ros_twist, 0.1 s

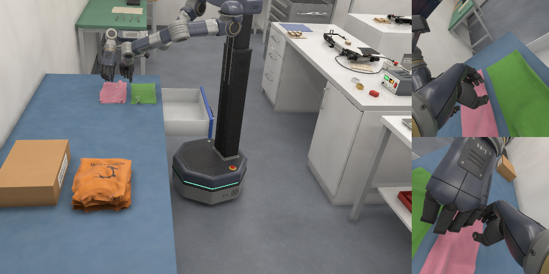R 647 -71 888, 1 4 -100, 42 91 4, 32, tips 14 23 124, 21 70 126, 4 71 125, -12 71 122, -28 73 110. L 551 -38 887, -1 -3 -100, 18 98 -3, 34, tips 15 -22 125, 21 -71 125, 4 -71 125, -13 -72 122, -28 -74 109. Base. Camera 1080 1899 1727, -41 -75 -52, -90 43 7

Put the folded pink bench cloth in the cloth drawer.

right_twist: {linear: {x: 0.001, y: 0.003, z: 0.000}, angular: {x: 0.00, y: 0.00, z: 0.00}}
right_gripper: {position: 0.033}
right_thumb: {thumb_x: 0.000, thumb_y: 0.000, thumb_z: 0.000}
right_index: {index_x: 0.000, index_y: 0.000, index_z: 0.000}
right_middle: {middle_x: 0.000, middle_y: 0.000, middle_z: 0.000}
right_ring: {ring_x: 0.000, ring_y: 0.000, ring_z: 0.000}
right_little: {little_x: 0.000, little_y: 0.000, little_z: 0.000}
left_twist: {linear: {x: 0.001, y: 0.003, z: 0.000}, angular: {x: 0.00, y: 0.00, z: 0.00}}
left_gripper: {position: 0.034}
left_thumb: {thumb_x: 0.000, thumb_y: 0.000, thumb_z: 0.000}
left_index: {index_x: 0.000, index_y: 0.000, index_z: 0.000}
left_middle: {middle_x: 0.000, middle_y: 0.000, middle_z: 0.000}
left_ring: {ring_x: 0.000, ring_y: 0.000, ring_z: 0.000}
left_little: {little_x: 0.000, little_y: 0.000, little_z: 0.000}
cmd_vel: {linear: {x: 0.111, y: -0.077}, angular: {z: 0.07}}
